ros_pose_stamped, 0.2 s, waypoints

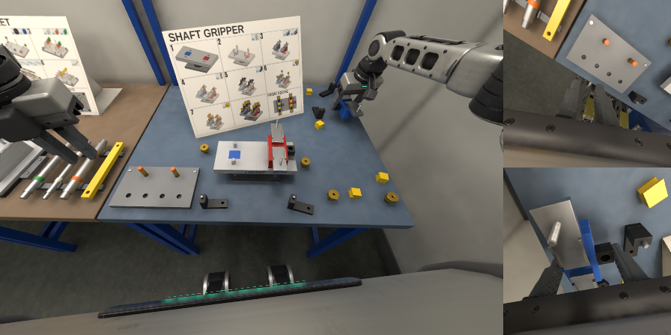R 627 -396 51, 24 -1 -97, 0 100 -1, 70. L 347 285 187, 0 0 -100, 24 -97 0, 22. Base. Head -6 54. Camera 113 -8 428, 58 -6 -81, -10 -100 0
right_pose: {position: {x: 0.6271, y: -0.3959, z: 0.0514}, orientation: {x: 0.000, y: 0.992, z: -0.006, w: 0.123}}
right_gripper: {position: 0.0699}
left_pose: {position: {x: 0.3466, y: 0.2850, z: 0.1871}, orientation: {x: -0.993, y: -0.121, z: -0.002, w: 0.001}}
left_gripper: {position: 0.0216}
base: {forward: 0.0000, left: 0.0000, turn_left: 0.000}
head: {pan: -0.100, tilt: 0.949}

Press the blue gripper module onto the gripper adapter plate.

right_pose: {position: {x: 0.6142, y: -0.3667, z: 0.0953}, orientation: {x: -0.106, y: 0.988, z: -0.017, w: 0.108}}
right_gripper: {position: 0.0598}
left_pose: {position: {x: 0.3459, y: 0.2854, z: 0.1874}, orientation: {x: -0.993, y: -0.121, z: -0.003, w: 0.000}}
base: {forward: 0.0002, left: 0.0000, turn_left: 0.000}
head: {pan: -0.100, tilt: 0.946}
